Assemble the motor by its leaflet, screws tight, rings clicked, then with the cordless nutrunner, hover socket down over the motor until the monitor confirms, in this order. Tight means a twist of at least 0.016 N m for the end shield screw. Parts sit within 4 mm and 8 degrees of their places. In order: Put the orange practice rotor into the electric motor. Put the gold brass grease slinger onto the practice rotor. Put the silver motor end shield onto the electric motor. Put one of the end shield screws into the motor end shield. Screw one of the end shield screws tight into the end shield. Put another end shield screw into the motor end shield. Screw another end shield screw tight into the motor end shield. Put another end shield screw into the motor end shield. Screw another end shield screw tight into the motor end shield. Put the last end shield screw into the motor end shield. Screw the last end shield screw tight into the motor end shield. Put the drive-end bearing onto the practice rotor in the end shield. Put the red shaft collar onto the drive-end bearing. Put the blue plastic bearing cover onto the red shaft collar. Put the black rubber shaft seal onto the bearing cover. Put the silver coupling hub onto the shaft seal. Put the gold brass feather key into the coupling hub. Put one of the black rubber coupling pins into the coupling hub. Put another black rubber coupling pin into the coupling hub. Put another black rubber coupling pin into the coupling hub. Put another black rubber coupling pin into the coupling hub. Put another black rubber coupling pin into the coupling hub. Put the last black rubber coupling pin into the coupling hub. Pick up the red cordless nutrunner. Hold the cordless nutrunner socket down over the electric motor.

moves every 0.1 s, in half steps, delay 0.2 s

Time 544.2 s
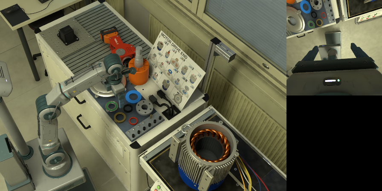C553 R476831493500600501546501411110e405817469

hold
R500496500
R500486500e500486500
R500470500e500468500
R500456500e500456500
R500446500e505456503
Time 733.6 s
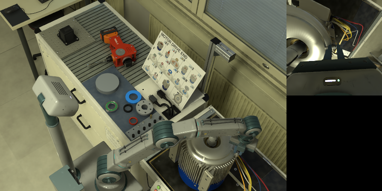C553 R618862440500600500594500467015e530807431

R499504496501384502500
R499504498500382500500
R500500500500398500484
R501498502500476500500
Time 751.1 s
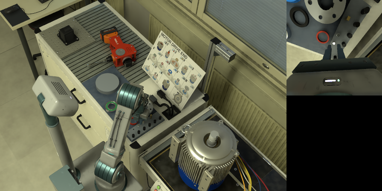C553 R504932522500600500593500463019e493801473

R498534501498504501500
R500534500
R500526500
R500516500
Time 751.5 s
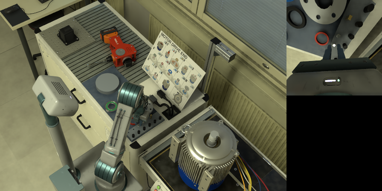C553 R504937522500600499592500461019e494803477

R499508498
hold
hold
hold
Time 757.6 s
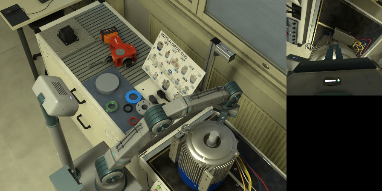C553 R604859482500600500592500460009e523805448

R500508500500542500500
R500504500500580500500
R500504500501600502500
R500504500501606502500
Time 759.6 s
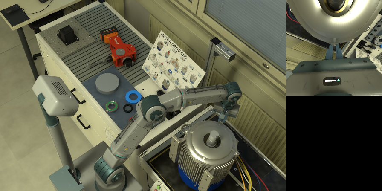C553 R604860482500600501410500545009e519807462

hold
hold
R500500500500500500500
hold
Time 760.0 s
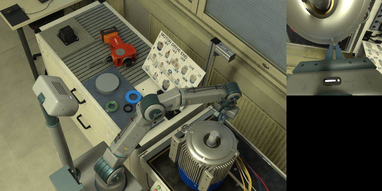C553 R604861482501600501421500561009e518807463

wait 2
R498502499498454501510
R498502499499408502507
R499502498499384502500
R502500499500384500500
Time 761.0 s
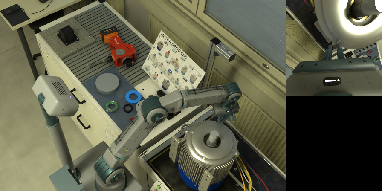C553 R604861482500600500404500473016e520806458

R499500498500384500500
R499500498500384500500
R500500500500384500500
R501500502501384502500
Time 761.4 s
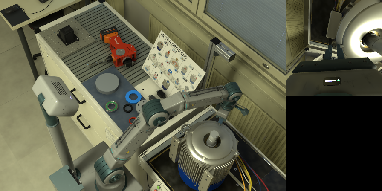C553 R604861482500600500456500410016e521805455

R500500500500384500500
R500500500500384500500
R500498500500384500500
R500500500498384501500
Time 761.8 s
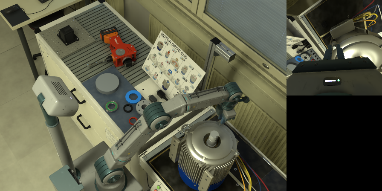C553 R604861482500600500538500407016e522805451

R502502499498384501500
R500500500500382500500
R500500500501382502500
R499500498500384500500
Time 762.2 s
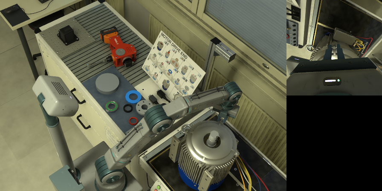C553 R604861482500600499594500466016e524805448

R500500500500384500500
R500498500500384500500
R500500500500384500500
R500500500500400500484
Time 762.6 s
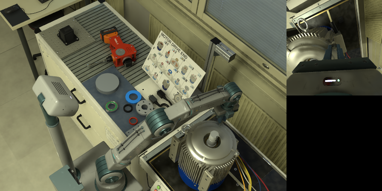C553 R604861482500600500588500547016e525805444

R500500500500476500500
R500500500500560500500
R500500500500608500500
R500500500500618500500
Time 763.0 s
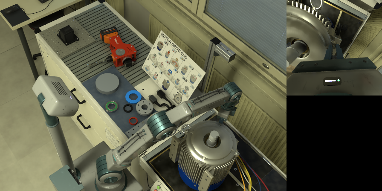C553 R604861482500600500548500588012e526806442

R500500500500616500500
R500500500500616500500
R499500498500616500500
R499500498500616500500
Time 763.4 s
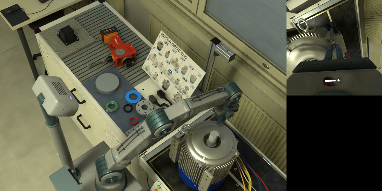C553 R604861482500600500596500528012e525805445

R499500498500618500500
R499500498500618500500
R500500500498616501500
R500500500498616501500
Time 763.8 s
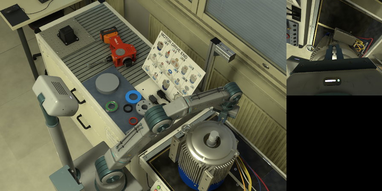C553 R604861482500600500585500447012e523805448

R498500501499616498500
R498500501499616498500
R498500501500616500500
R500500500500618500500
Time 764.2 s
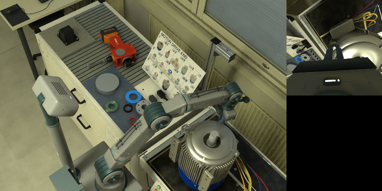C553 R604861482500600500517500402012e522805452

R500500500499618498500
R500500500499616498500
R500500500500616500500
R498500501500616500500
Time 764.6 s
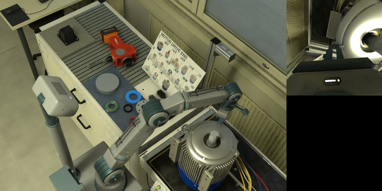C553 R604861482500600500438500421012e521806456

R498500501499616498500
R498500501499616498500
R500500500500618500500
R500500500500610500500
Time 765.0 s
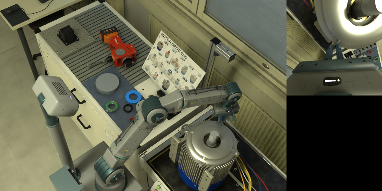C553 R604861482500600500400500493012e519806459

R500498500499570498500
hold
R500498500500504500500
hold
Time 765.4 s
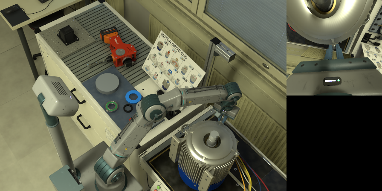C553 R604861482500600500420500560012e519808463

hold
hold
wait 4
R498498501500454500510
R498498501500408500504
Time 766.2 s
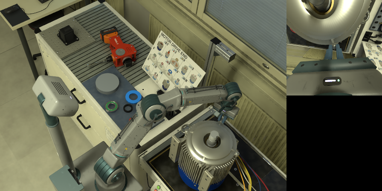C553 R604861482500600500421500561012e519808463

R500498500500386500500
R499500498500384500500
R500500500501382502500
R499500498501382502500
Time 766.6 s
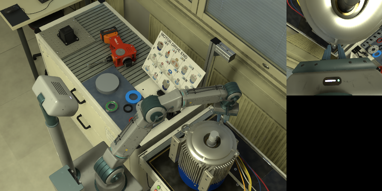C553 R604861482500600500400500504022e519807460

R500500500501384502500
R500500500500384500500
R500500500500384500500
R500500500498384501500
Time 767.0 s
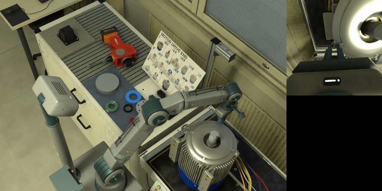C553 R604861482500600501431500428016e520806456

R500500500498384501500
R500498500501384502500
R499498498501384502500
R499500498500384500500
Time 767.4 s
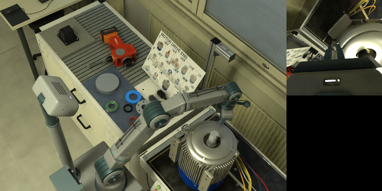C553 R604861482500600500507500400016e522805453

R500500500500384500500
R500500500500384500500
R502500499500382500500
R500500500500382500500
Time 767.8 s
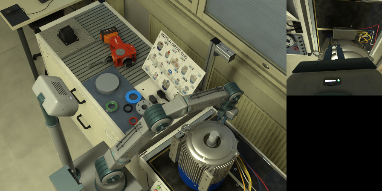C553 R604861482500600500579500438016e523805449

R498500501500384500500
R500500500498384501500
R502500499498384501500
R501500502501384502500
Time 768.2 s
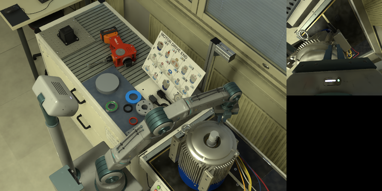C553 R604861482500600500598500517016e524805445

R500500500501384502500
R499500498500398500484
R500500500500476500500
R500502500500562500500
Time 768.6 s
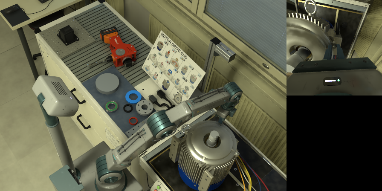C553 R604861482500600500554500584016e526806442

R500502500500608500500
R500502500500618500500
R500502500500618500500
R500502500499618498500
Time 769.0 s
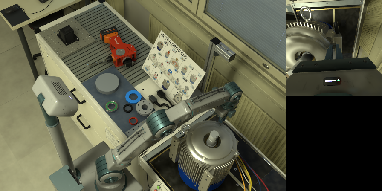C553 R604861482500600500583500556009e526806443

R500502500499618498500
R500502500500616500500
R500502500500616500500
R500502500500616500500
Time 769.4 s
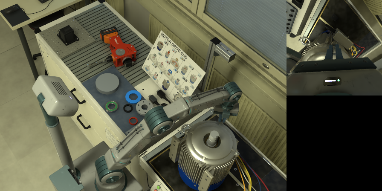C553 R604861482500600500597500475009e524805447

R500502500500618500500
R500502500500618500500
R500500500499616498500
R500500500499616498500
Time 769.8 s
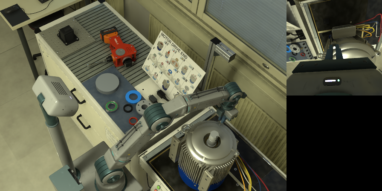C553 R604861482499600500547500412009e523805450

R500500500500616500500
R500500500500616500500
R500500500499616498500
R500500500499618498500
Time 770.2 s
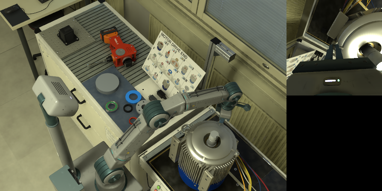C553 R604861482499600500466500406009e522806454

R500500500500618500500
R500500500500616500500
R500500500499616498500
R498500499499616498500
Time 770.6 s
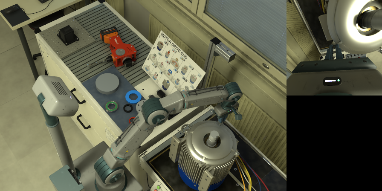C553 R604861482499600501407500463009e520806457

R498500499499616498500
R498500499500610500500
R498500499500570500500
R498500501500528500500
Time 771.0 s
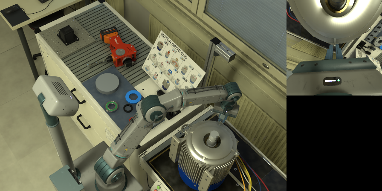C553 R604861482500600501410500543009e519807461

hold
hold
R498500499498452501510
R498500499498406501507
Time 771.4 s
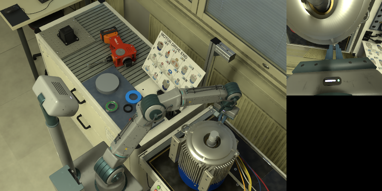C553 R604861482500600501421500562009e519807463

R499500498500384500500
R502500499501384502500
R500500500501384502500
R500500500501382502500
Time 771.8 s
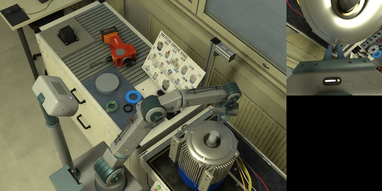C553 R604861482500600500400500503016e519806460

R500500500500382500500
R500500500500384500500
R500500500500384500500
R500500500501384502500
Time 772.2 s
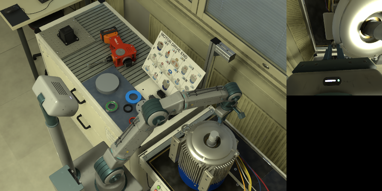C553 R604861482500600500431500428016e520806456

R500500500498384501500
R500500500498384501500
R500498500500384500500
R499498498501384502500
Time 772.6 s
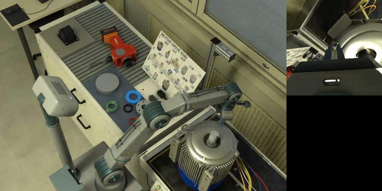C553 R604861482500600500507500400016e522805453

R499500498501384502500
R500502500500382500500
R500500500500382500500
R500500500500384500500
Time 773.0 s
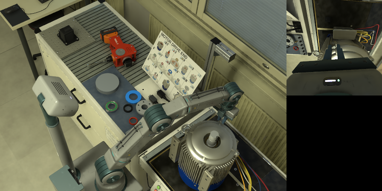C553 R604861482500600500579500438016e523805449

R502500499500384500500
R502500499500384500500
R500500500500384500500
R498500501500384500500
